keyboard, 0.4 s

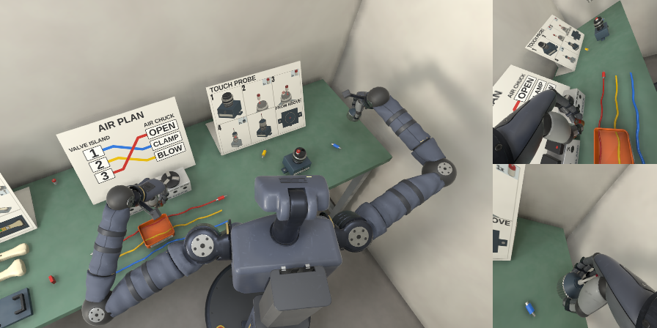R 498 987 903, 0 100 0, 19 0 98, 48, tips 15 16 124, 21 80 125, 3 79 125, -13 74 122, -28 76 109. L -240 1027 498, 0 100 1, -49 1 -87, 6, tips 15 -35 124, 23 -55 125, 6 -57 125, -10 -43 55, -22 -42 51. Base. Camera 1170, 5 84 54, 100 -5 0

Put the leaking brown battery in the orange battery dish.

R> x15 thumb -2 0 1 L> a23 f45 s51 e4 x6
